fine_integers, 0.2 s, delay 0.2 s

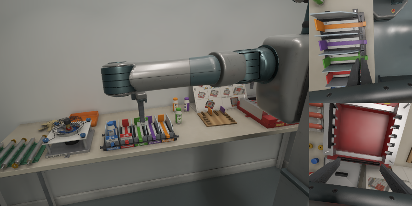R 603 -299 169, 0 0 -100, 0 100 0, 128. L 371 586 149, 0 -1 -100, -100 -7 0, 4. Base. Camera -518 654 601, 91 -14 -38, -18 -98 -6
60280,-29900,16925,1,-31394,16,12800,37089,58588,14854,22969,-21364,94,371,0,0,0

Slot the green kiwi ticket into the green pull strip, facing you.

60352,-29905,16898,1,-31389,-1,12800,36052,60888,9690,22135,-22217,74,0,0,-4,-1
